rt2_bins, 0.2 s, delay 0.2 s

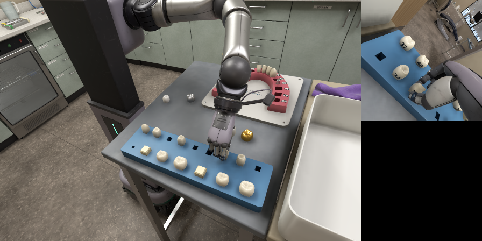R -239 -577 44, 1 0 -100, -100 -4 -1, 5, tips 13 25 104, 14 50 105, 5 36 59, -8 34 53. Base. Camera -553 -708 477, 58 46 -67, 52 -84 -13

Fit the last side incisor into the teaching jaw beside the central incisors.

0 137 129 150 128 128 130 255 128 128 128 128 128 128 128 128 126 128 128 128 128 128 128
